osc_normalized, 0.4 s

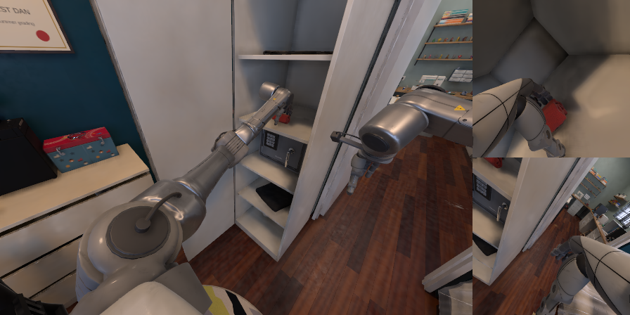R 650 78 1077, 0 0 -100, 100 0 0, 104, tips 9 -10 133, 25 112 135, 7 113 135, -11 113 131. L 906 496 1112, 32 15 -93, -95 7 -32, 90, tips 10 2 134, 25 -104 135, 6 -104 136, -12 -104 131. Camera 120 66 1409, 59 60 -54, 71 -70 0

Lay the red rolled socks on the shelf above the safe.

[0.000, 0.000, 0.000, 0.000, 0.000, 0.000, -1.00, 0.000, 0.000, 0.000, 0.000, 0.000, 0.000, 0.000, 0.000, 0.000, 0.000, 0.000, 0.000, -0.016, -0.009, 0.079, 0.000, 0.000, 0.000, -0.73, 0.000, 0.000, 0.000, 0.000, 0.000, 0.000, 0.000, 0.000, 0.000, 0.000, 0.000, 0.000]
